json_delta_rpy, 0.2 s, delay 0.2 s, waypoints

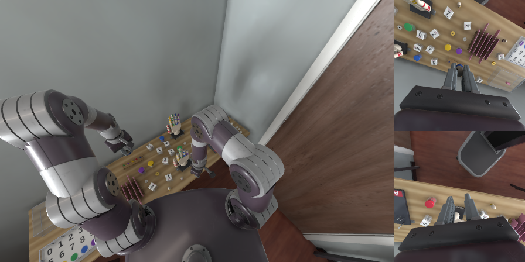R 292 -64 163, -1 0 -100, -78 63 0, 26. L 393 291 344, 0 2 -100, -66 75 1, 16. Base. Camera 16 -10 941, 60 -9 -79, -15 -99 0

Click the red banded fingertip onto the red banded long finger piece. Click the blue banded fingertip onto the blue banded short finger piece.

{"right": {"position": {"x": 0.7, "y": -0.5, "z": 0.3}}, "left": {"position": {"x": 13.6, "y": -106.2, "z": 1.3}, "rotation": {"roll": -0.5, "pitch": 0.1, "yaw": -39.9}, "grip": 0.00}, "base": {"forward": 0.1, "left": 0.0, "turn_left": 0.0}}
